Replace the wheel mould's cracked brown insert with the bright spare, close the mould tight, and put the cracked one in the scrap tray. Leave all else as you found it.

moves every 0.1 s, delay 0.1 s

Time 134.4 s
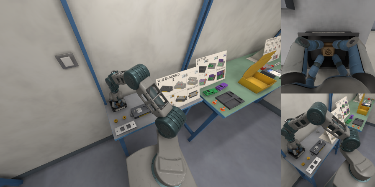C548 R453685385500600500405500531042t500470657i531500657m500530657r470500657e498580346

hold
Rt500497500i502500500m500503500r497500500
Ri502500500m500502500
R500498500
R500494500r499500501
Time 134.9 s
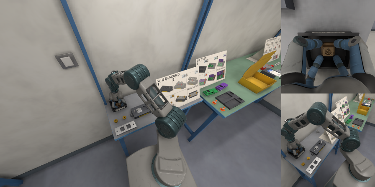C548 R453685385500600500405500531050t500465657i534500657m500535657r466500657e498579345

R500486500i501500500r499500501
R500476500t500499501
R503470501500503500500
R508469504501508500500
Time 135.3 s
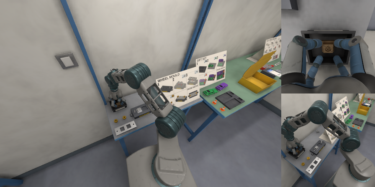C548 R453678385500600500405500531052t500465657i535500657m500535658r465500658e500575343

R519475509502517500500
R531485515503529500500
R541493520504540501500
R548497523504547502500e531492501
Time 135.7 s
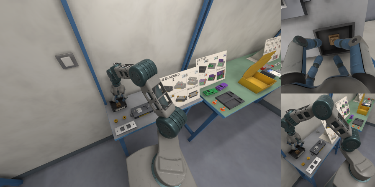C548 R463669390500600504420498560052t500464658i535500657m500535658r465500658e509569342

R552499524505550504500
R554500525505551505500
R553501526505549505500
R554501527504544505500
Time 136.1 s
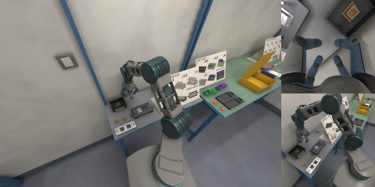C548 R484669401499599511481489598052t500464658i535500657m500535658r465500658e522567343

R557501529503535505500
R558502530503524503500
R556503531502513502500
R553504530
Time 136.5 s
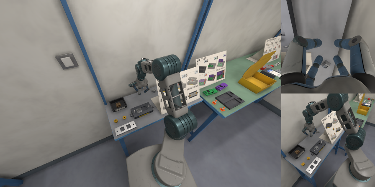C548 R508670414500599516527485595052t500464658i535500657m500535658r465500658e533568348

R551503529
R547502527
R538502522
R525501514
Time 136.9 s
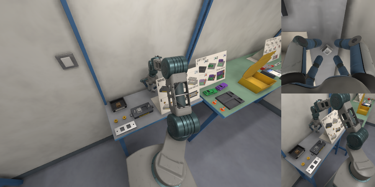C548 R529671426499599516529485595052t500464658i535500657m500535658r465500658e543573354

R513500508
R505500503
hold
hold
